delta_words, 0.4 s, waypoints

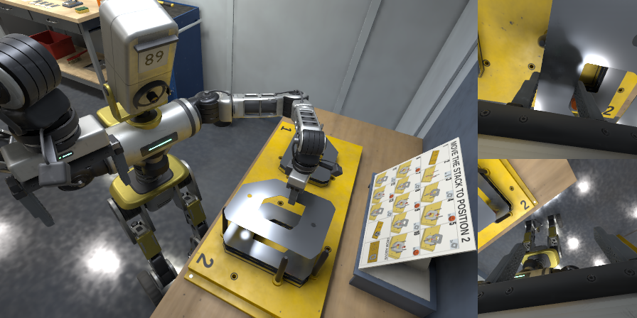R -224 349 260, 0 100 0, -74 0 -68, 110. L 201 641 505, 0 100 0, -48 0 -88, 54. Base. Camera 814, 3 70 71, 100 -4 0

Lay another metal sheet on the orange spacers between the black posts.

R away 1 L left 6 down 1 near 7 ccw 2 close 15 B500500500
